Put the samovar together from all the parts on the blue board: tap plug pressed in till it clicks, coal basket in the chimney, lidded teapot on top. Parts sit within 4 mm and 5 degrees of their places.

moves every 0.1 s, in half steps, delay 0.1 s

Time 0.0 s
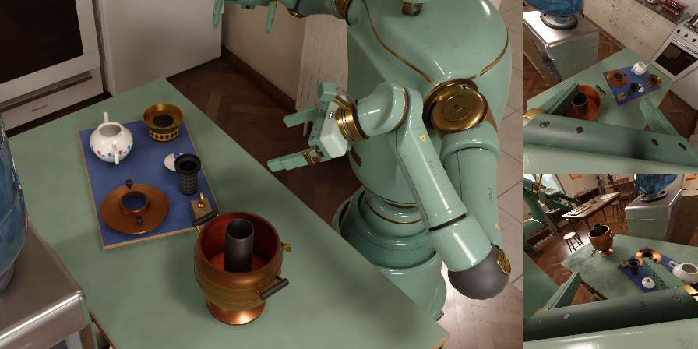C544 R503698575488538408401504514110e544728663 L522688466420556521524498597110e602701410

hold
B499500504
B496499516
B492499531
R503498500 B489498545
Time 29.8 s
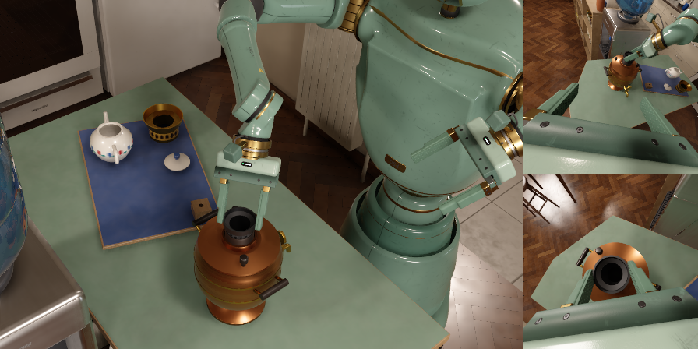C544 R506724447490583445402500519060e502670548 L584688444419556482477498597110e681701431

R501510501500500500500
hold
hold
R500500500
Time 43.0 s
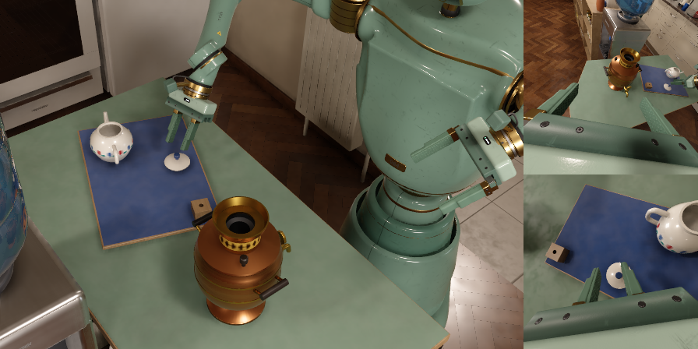C544 R466764544468584455418500558036e503692633 L584688445419556482477498597110e681701431

R497516508
R500504503
hold
hold
hold
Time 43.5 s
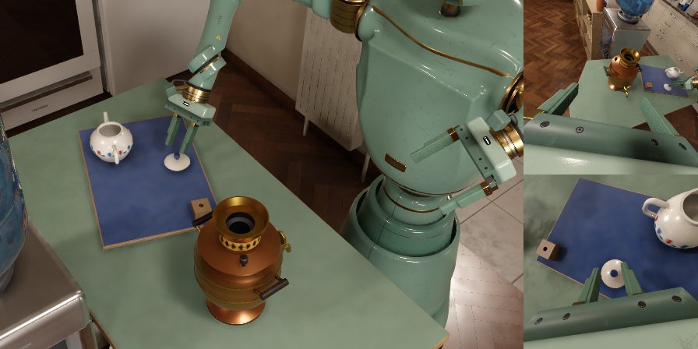C544 R466767546468584455419500558036e503692634 L584688445419556482477498597110e681701431

R497518500
R497538500
R499540501
R499528501
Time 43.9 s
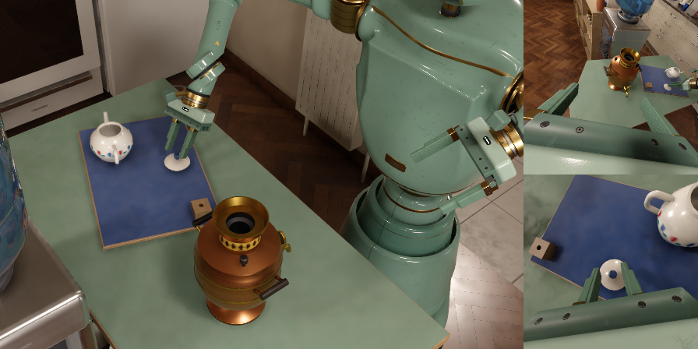C544 R465772546468584455419500558036e502693632 L584688445419556482477498597110e681701431

R501514501
hold
hold
R500500500500500500464
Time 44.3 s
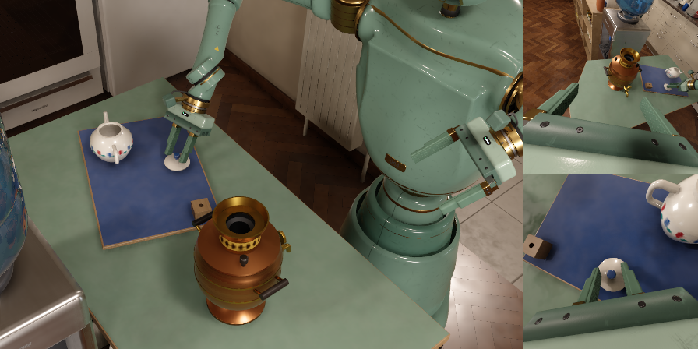C544 R465775546468584455419500558036e502694631 L584688445419556482477498597110e681701431

hold
hold
R501498501
hold
hold
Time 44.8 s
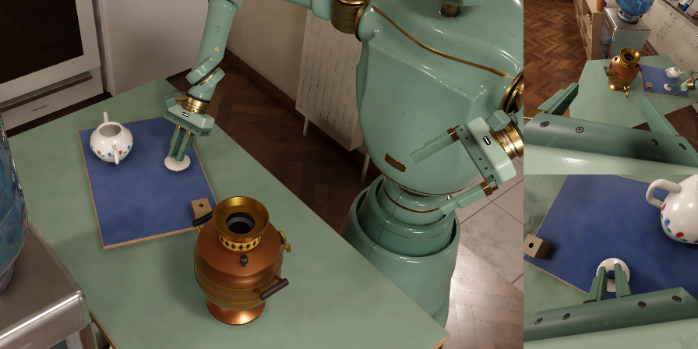C544 R465775546468584455419500558015e502694631 L584688445419556482477498597110e681701431

hold
R494468503
R486438509500498500500
R466426520500492500500
R445428533500488500500
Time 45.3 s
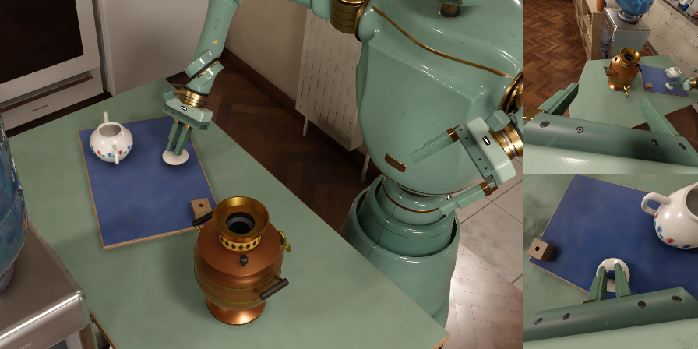C544 R463766547469584455418500557015e504692635 L584688445419556482477498597110e681701431

R427436543500484500500
R421446545500484500500
R427460543499486501500
R434472538499488501500
